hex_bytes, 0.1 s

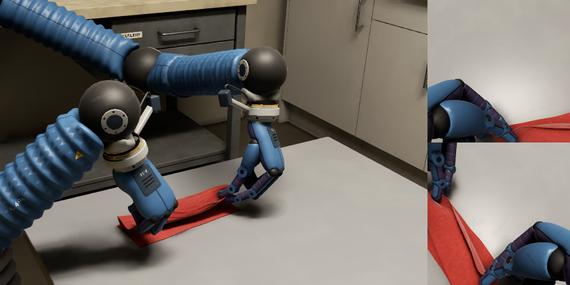R -101 523 837, -22 84 50, 73 48 -48, 0, tips 16 32 144, 15 43 143, 6 38 70, -9 36 57. L 46 525 930, -55 84 1, -73 -48 48, 0, tips 16 -31 144, 15 -44 144, 7 -38 72, -9 -35 58. Camera 560, 1 41 91, 100 -3 0

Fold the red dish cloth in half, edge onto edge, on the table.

8227CF78D7C08037E7FFF80080080080080080080080080080080080081285E7A084F7FB81BFFC8007F480180C8097F97FF7FC7EF800800800
